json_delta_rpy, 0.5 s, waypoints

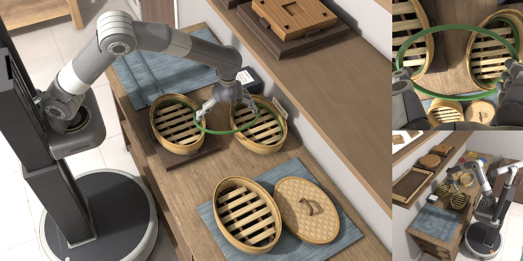R 621 -142 968, 4 -1 -100, 99 -12 4, 152, tips 0 -111 163, 30 107 166, 0 110 165, -30 107 166. Base. Camera 148 -1014 2134, 23 57 -79, 93 -37 0

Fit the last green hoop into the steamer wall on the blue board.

{"arm": {"position": {"x": -37.4, "y": -153.2, "z": -8.8}, "rotation": {"roll": -0.3, "pitch": -0.5, "yaw": -31.7}, "thumb": {"thumb_x": 0.0, "thumb_y": -4.4, "thumb_z": -3.2}, "index": {"index_x": 0.0, "index_y": 3.2, "index_z": -1.8}, "middle": {"middle_x": 0.0, "middle_y": 0.1, "middle_z": -0.1}, "ring": {"ring_x": 0.0, "ring_y": 3.2, "ring_z": -1.8}}, "base": {"forward": 0.3, "left": 0.0, "turn_left": 0.0}}
